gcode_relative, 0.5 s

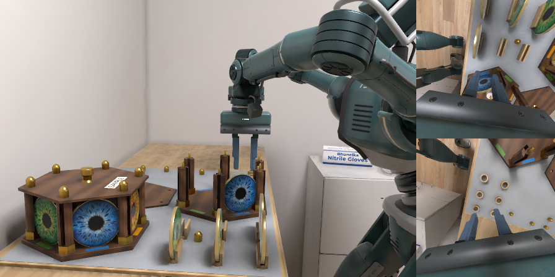R 388 -292 205, -1 1 -100, 90 44 0, 36. L 413 131 162, 0 0 -100, 100 -6 0, 26. Base. Camera 467 1045 373, 3 -99 -17, -100 -4 1

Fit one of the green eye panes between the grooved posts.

T2 G91 G1 X37.4 Y114.4 Z-0.9
